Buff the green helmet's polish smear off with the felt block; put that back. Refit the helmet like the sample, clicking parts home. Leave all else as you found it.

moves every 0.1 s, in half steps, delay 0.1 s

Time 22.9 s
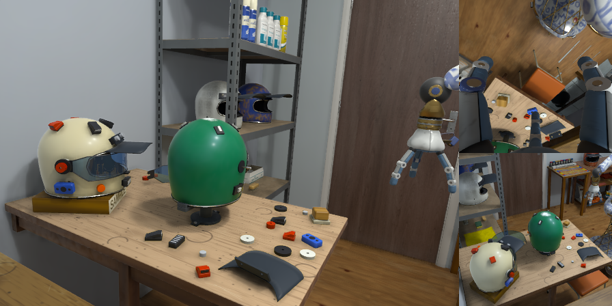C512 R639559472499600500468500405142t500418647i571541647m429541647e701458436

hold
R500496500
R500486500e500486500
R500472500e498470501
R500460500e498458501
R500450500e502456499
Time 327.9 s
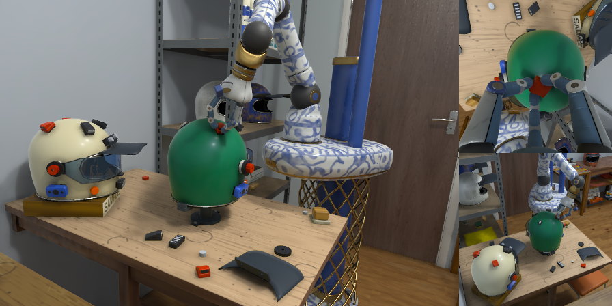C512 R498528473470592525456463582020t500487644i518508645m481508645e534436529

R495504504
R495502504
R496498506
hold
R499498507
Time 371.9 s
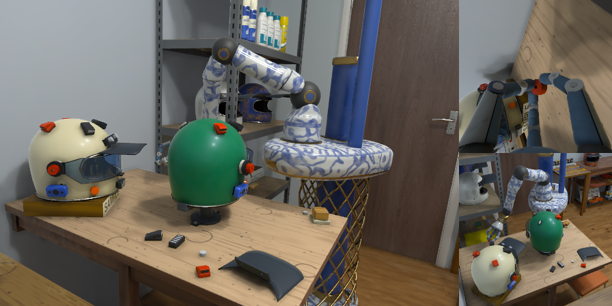C512 R431580578418558498554574460017t500490642i519505645m481506646e497468553

R539466424451480481500
R537472420452478478500
R538476418454476478500
R536478418456474477500
R530480419459472475500
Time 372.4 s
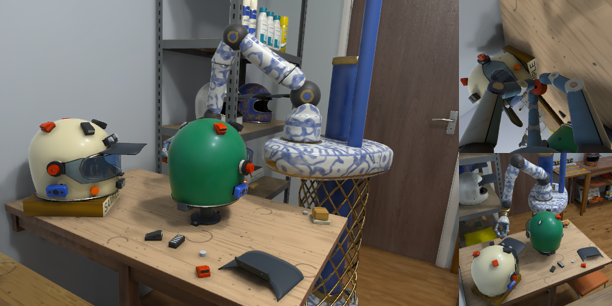C512 R442571556432561460572543445017t500490642i519505645m481506646e505456566

R527478421462470472500
R522476425464468471500
R517472428466466470500
R513470434470466470500
R510466438474464468500
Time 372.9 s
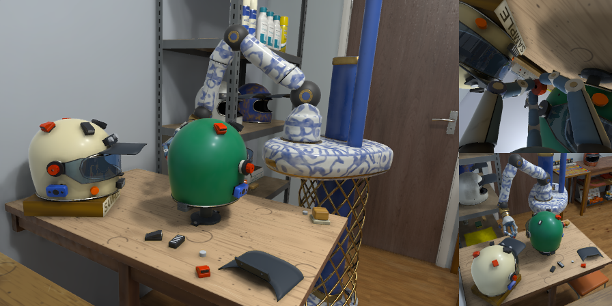C512 R449565535462555425591507459017t500490642i519505645m481506646e505457570

R506462446476466467500
R504462456479470470500
R501470471483476479500
R500480482490484487500
R499490494
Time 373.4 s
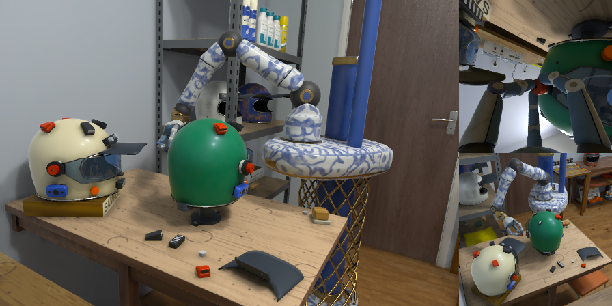C512 R452555521499544410596476488017t500490642i519505645m481506646e500463566

R499496498
hold
hold
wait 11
R501500497
R499502494
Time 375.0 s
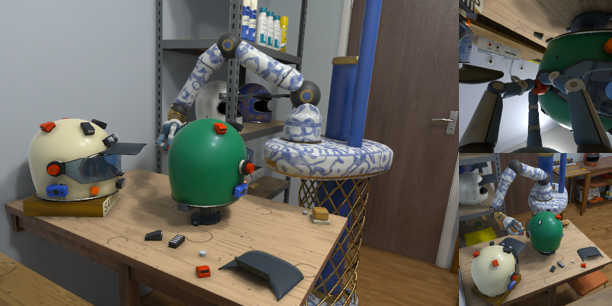C512 R452554520503542409596474491017t500490642i519505645m481506646e500464566

R497506488499500498500
R494510483
R495510480
R496510482500498500500
R498506487
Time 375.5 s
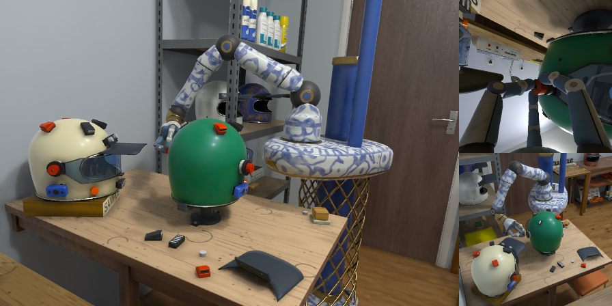C512 R451556517503541409596473491017t500490642i519505645m481506646e498466565

R501502493
R506500495
R507500497
R505500497
R504500498
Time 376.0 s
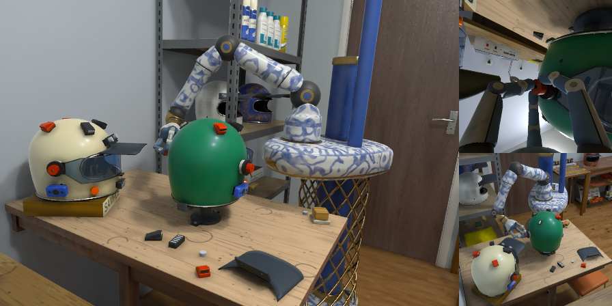C512 R452557515504541409596473492017t500490642i519505645m481506646e498467564

hold
hold
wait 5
R502498499
hold
R504500498
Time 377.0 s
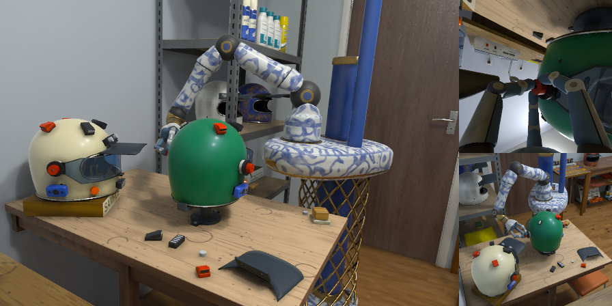C512 R452557514504541409596473492017t500490642i519505645m481506646e498466564

hold
R504498498
hold
hold
R502500499
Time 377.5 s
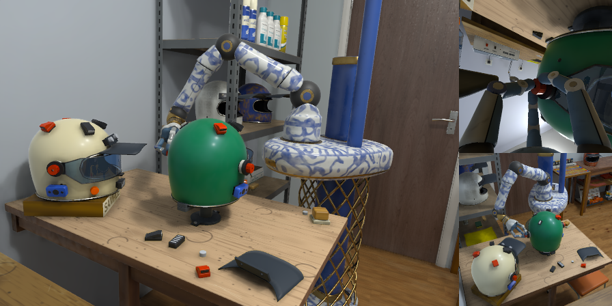C512 R453557514504541409596473492017t500490642i519503645m481505645e498466564

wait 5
R502500499502500499500
R502498499505500497500
R502498499512500492500i487500495
R501498497519500489500
R501498497528500484500
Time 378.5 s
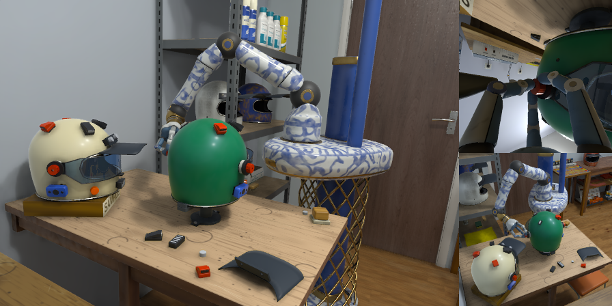C512 R453557514506547412595470490016t500490642i518503645m481504645e499465562

R501496497532500483500
R501496497533500482500
R501496497533500482500
R499496498533500482500
R499498498533500482500
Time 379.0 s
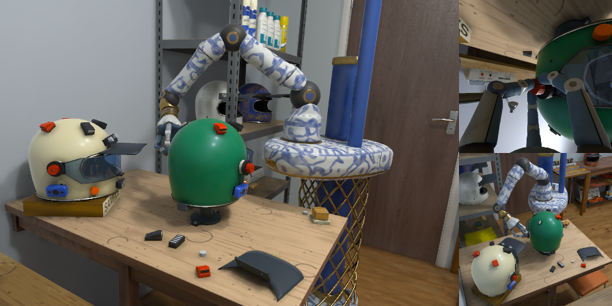C512 R453557514515568428589459480016t500490642i518503645m481504645e502459552

R499498498533500482500
R499498498530500484500
R499498498521500488500
R500498500514500491500
hold
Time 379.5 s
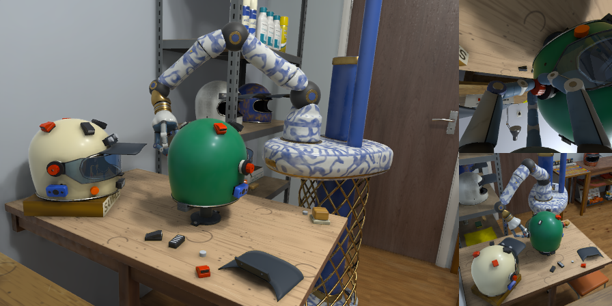C512 R453557514525580446583453469016t500490642i518503645m480504645e504459541

R500500500
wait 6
Rt500499501i490498496m512497495
Rt500494502i495501498m507500497
Rt500488504i502505501m501506500
R500500500t500485504i505510502m497509501
Ri507508502m495507502
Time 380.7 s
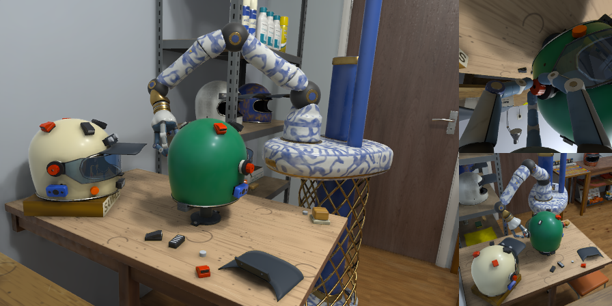C512 R453557514526581447582453468022t500484644i519504645m480505645e503460540

Ri505508501m497507501
Ri504508501m497506501
hold
Ri502507502m499506501
Ri501506502
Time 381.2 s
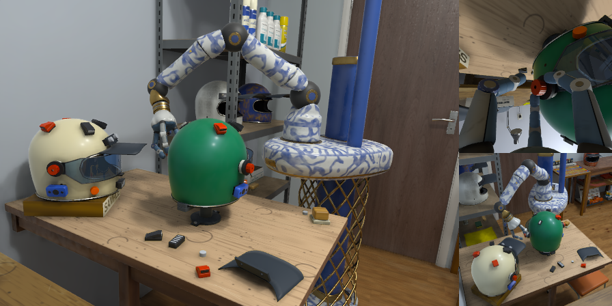C512 R453557514526581448582453468038t500473647i524512646m476512646e503460541

R503500496501500502500
R501500497505500511500i500505501m499506501
R501498497510502517500
R499498498512502521500i499504500
R497498499511502519500i499503500m500504501
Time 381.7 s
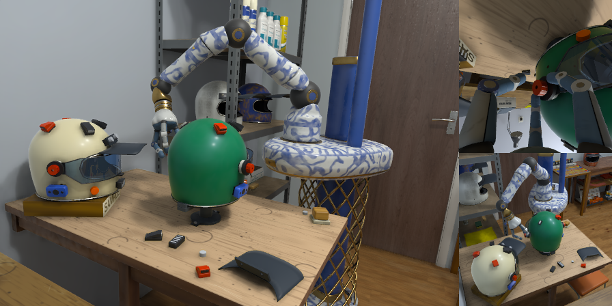C512 R452557514518585451585462465040t500473647i525516647m476514647e506457539

R495494494i498501500
R493484490502500504500m500502500
R492470488i497499499
R498468496i494498498m500498500
R517490525i490497497m500497500
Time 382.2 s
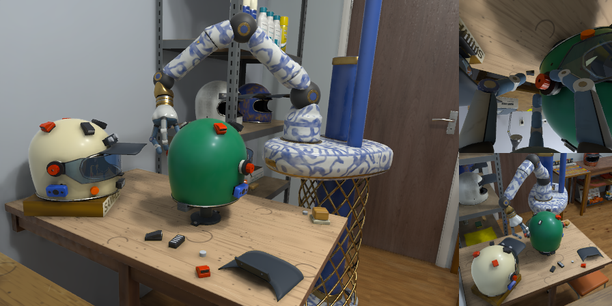C512 R451553513512588455588469463046t500473647i532518649m476517647e510453537

R524516542i488497497m500497500
R509526520i496497499
R491528486i500498501
R489540477i502499501m503498499
R491538482m504497499
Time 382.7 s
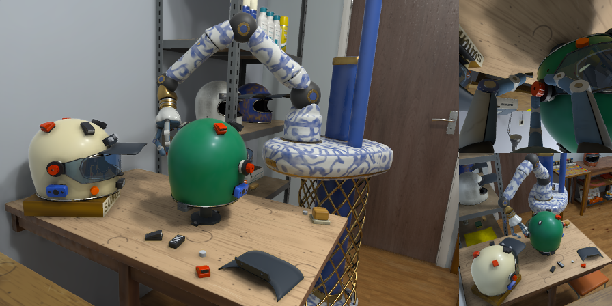C512 R452557516512588454588469463040t500473647i522514647m473515647e510452539

R488516479i501500500m506497499
R486492476501500502500
R496474491m501500500
R503460505m499501500
R502454504
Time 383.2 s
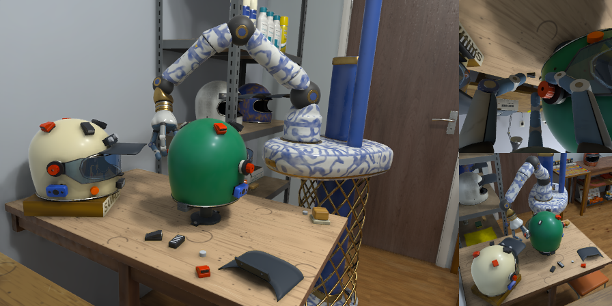C512 R450557513512588455588469463038t500473647i525513647m478513647e508455536

R502462504
R516492528i496500499
R528518544
R511526519i499500500
R491528486
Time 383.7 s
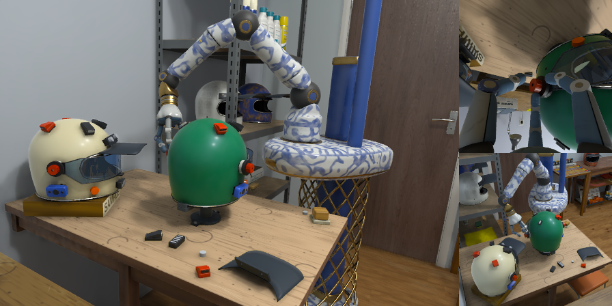C512 R454554519511588454588469463039t500473647i523514647m475514647e511450539

R489542477
R491540482m504499500
R488518479m505499499
R486492476
R496472491m501500500
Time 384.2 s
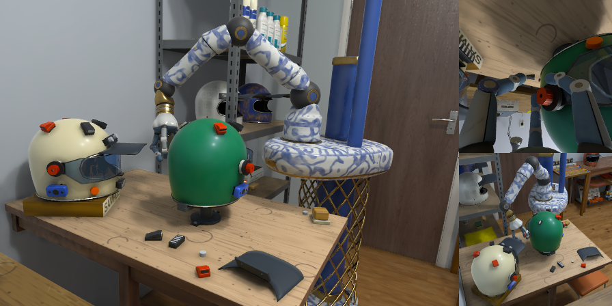C512 R451560513512588454588469463038t500473647i523514647m477514647e507456536

R503460505
R502454504i499500499m499500500
R502464504
R517492527i496500498
R528518544i498500499
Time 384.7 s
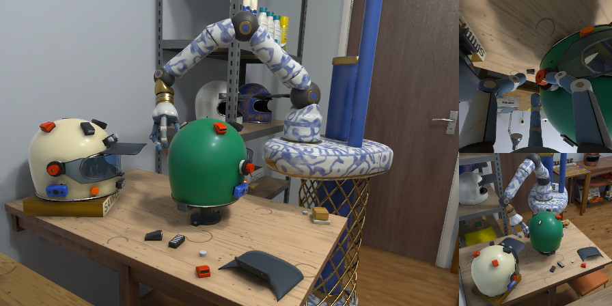C512 R451552514512588455588470463038t500473647i524514647m477514646e511452536

R511526519
R491528486i500500501
R487540477m502499500
R489540481m504498500
R488518479m506498500
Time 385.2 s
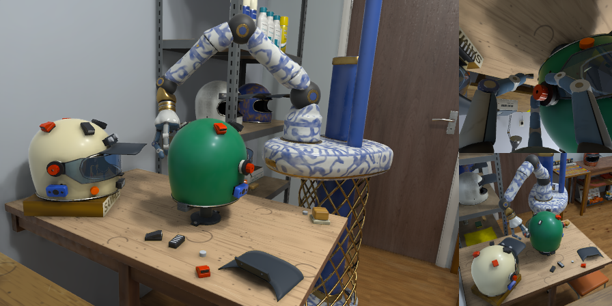C512 R452559515512588454588469463040t500473647i523514647m473514647e509454537

R486492476
R496474491m501500500
R504462505
R504454503i499500499m499501500e519476511
R497458495
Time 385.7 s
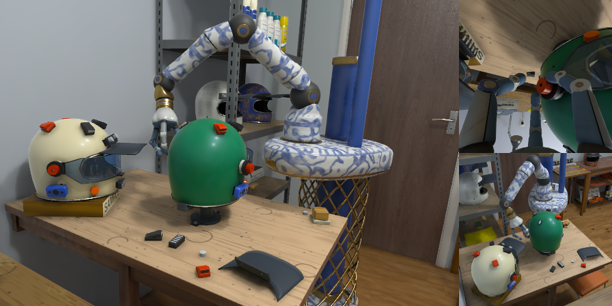C512 R451555513512588455588469463039t500473647i526514648m478513647e509454536

R495476494i496500498
hold
Ri499500500
hold
R506504508
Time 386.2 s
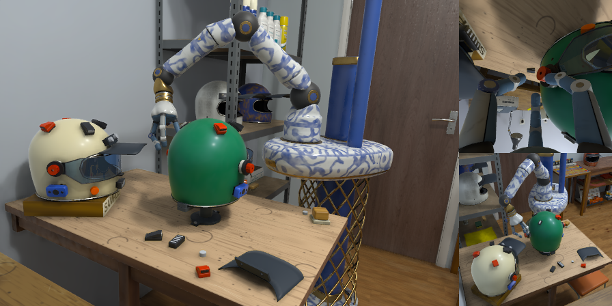C512 R450551512512588455588469463038t500473647i523514646m477514647e511452537

R521516534
R528524549
R511526519
R493528486
R489542477
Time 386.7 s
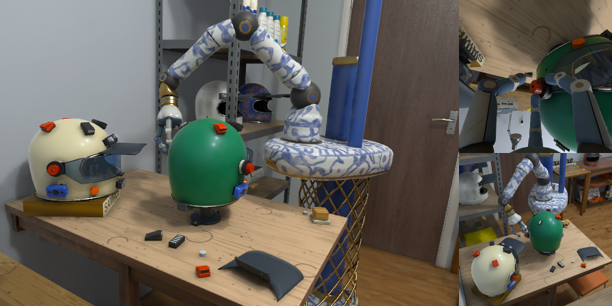C512 R453555518511588454588469463040t500473647i523514646m474514647e511451539

R491540482m504499499
R488518479m505499499
R486492476m505499499
R495472489m501500500
R503460505
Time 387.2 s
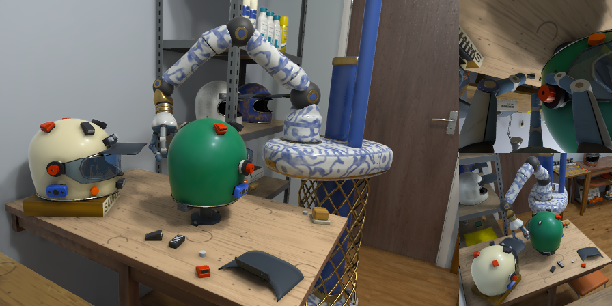C512 R450559512512588455588469463037t500473647i523514646m478514647e508456536

R502454504i499500500m499500500
R504462503
R517492527i496499499
R526518545
R509526520i499500500
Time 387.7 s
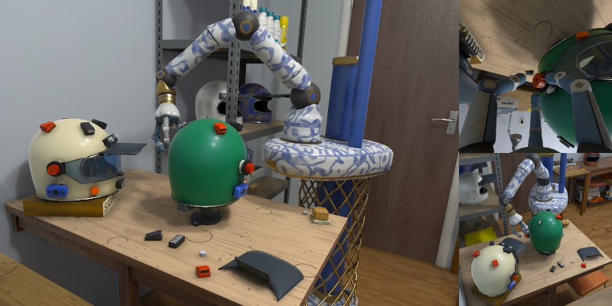C512 R453553516512588455588469463038t500473647i523514647m477514647e512451538

R491528486
R489540477
R491540482i501500500
R488518479m505499499
R486492476m504499499
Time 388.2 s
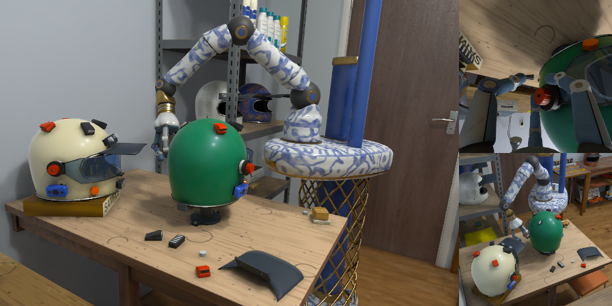C512 R452561514512588454588469463039t500473647i523514647m475514647e508455537

R496472491m501500500
R505462506
R502456504i499500499
R501464502i497500499
R517492527i496500499
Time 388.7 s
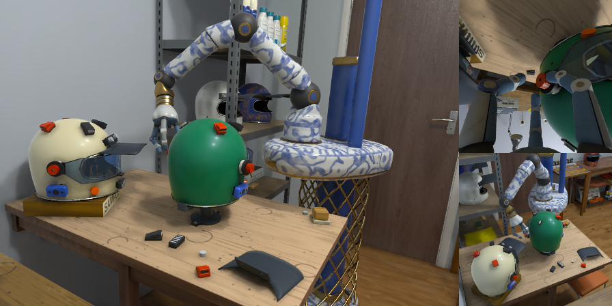C512 R451552513511588455588470463039t500473647i526514647m477514647e510453536

R528518544
R512526521i499500500
R492530488
R488540479m502499500
R491540480
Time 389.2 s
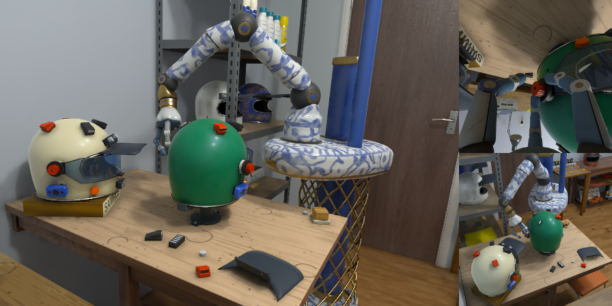C512 R453557516512588454588469463040t500473647i523514646m473515647e510452538

R487518477m506498499
R486492476
R496474491m501500500
R505462506
R502454504i499500500
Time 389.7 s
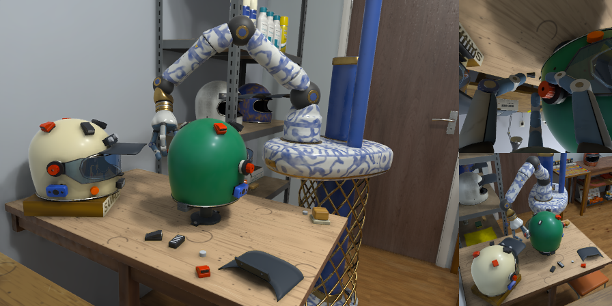C512 R451557512512588455588469463038t500473647i525513647m478513647e508455536

R501462502m499500500
R516492528i497500499
R526518545
R512526521
R493530486e485516501
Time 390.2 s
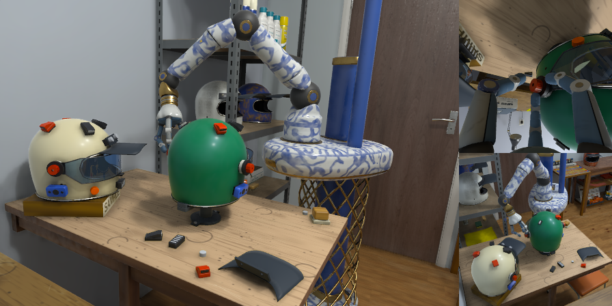C512 R454554518512588454588469463039t500473647i523514647m476514647e512451538

R489542477
R490540483m504499499
R487518477m505499499
R486492476m505500499
R496472491m501500500
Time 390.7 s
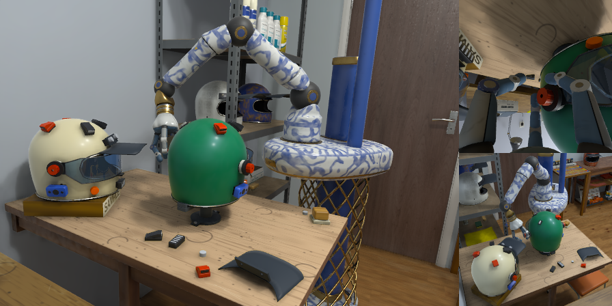C512 R451560513512588455588469463038t500473647i523514646m477513646e507456537

R503460505
R503454501i499500500
R497460495
R497478493i496500499
R498492496i495499499
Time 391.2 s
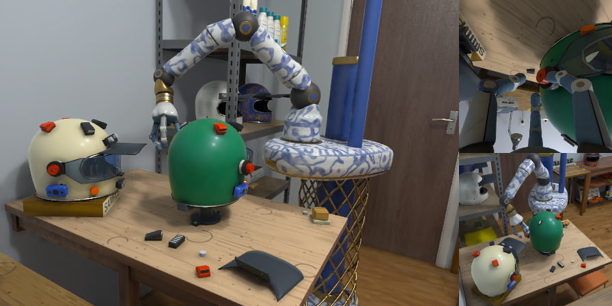C512 R450551512512588455588470463039t500473647i525514647m477513646e511452537

Ri497500499
R500500500
hold
Ri499499500
R500502500
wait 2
R516514528
R529526551i500499500
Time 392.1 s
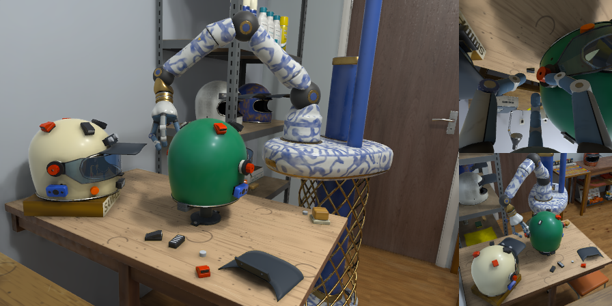C512 R451551512512588455588469463037t500473647i522514646m477513646e511452537

R516528528i501500500
R496528491
R489540477
R491542480
R491522480m505499499
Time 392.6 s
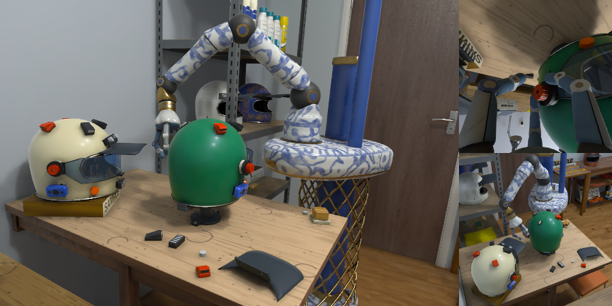C512 R452559515512588454588469463040t500473647i523513646m473514647e509454538

R485496474m504499499
R494474487m501500500
R503462505
R503456505
R500460500
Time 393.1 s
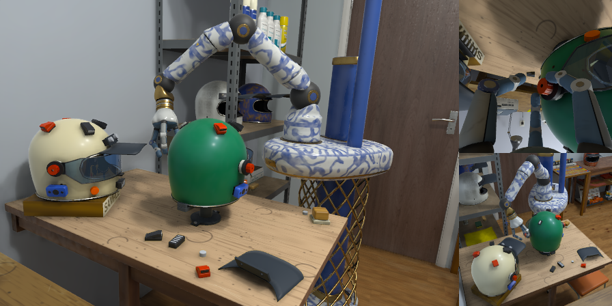C512 R451555513512588455588469463039t500473647i526513647m477513646e509454536

R513486523i496500499
R528514544i496500499
R515526526i499500500
R494528492
R490538478
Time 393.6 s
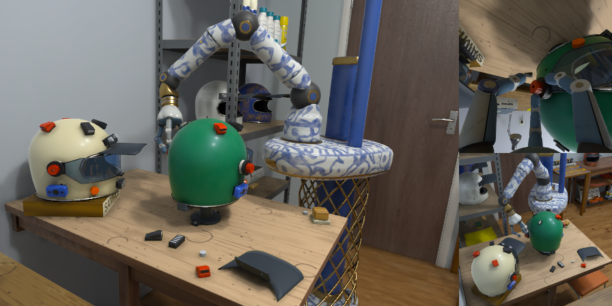C512 R453555518511588454588469463040t500473647i523514646m473515647e511451539

R491542480
R490524478m505499499
R485498474m505499499
R492476488m501500500
R503464505
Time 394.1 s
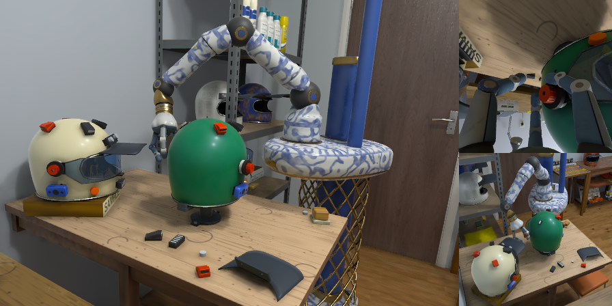C512 R450560511512588455588469463037t500473647i523514647m478513646e508456536

R504456505
R502458499
R513484523i496500499
R527514547i496500499m499500500
R516526528
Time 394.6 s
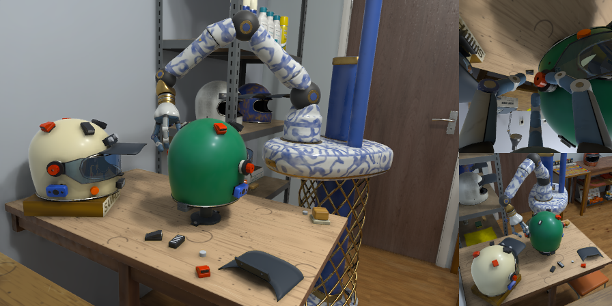C512 R453553516512588455588470463038t500473647i524514647m477513647e512451537

R493528490i500499500
R489540477i501500500
R491544480m504499500
R490522478m505499499
R485496474m505500499
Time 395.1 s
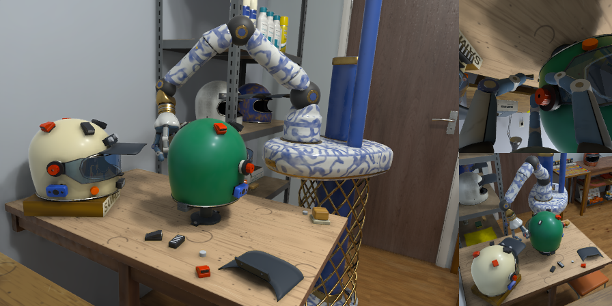C512 R452561514512588454588469463039t500473647i524514647m475513647e508455537

R494476487m502500500
R503464505m500501500
R503456505i499500500m499500500
R500458500
R512486521i496500499e510482517
